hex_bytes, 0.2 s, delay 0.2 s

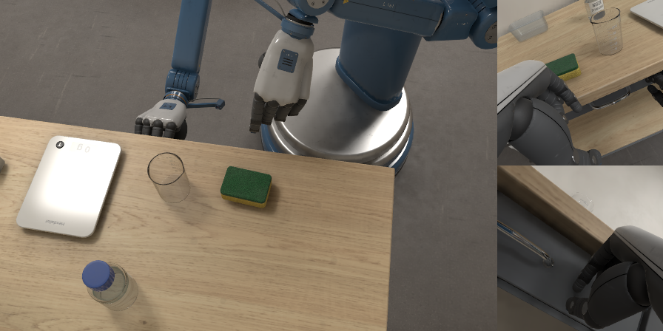R -264 1037 523, -15 40 -90, -7 -92 -39, 1, tips 21 49 177, 23 80 176, 9 62 106, -15 57 94, -30 55 85. L -27 887 598, -26 96 4, 17 1 99, 47, tips 21 -20 176, 21 -113 178, 8 -62 105, -14 -57 93, -31 -56 85. Camera 1816, -5 89 46, 100 5 0

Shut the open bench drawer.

80775962684E7FE800C297FF7A880081D7D980C8008008008008008008008008007FA8047FA800800802A87800800800800800800800800800800800800800800800
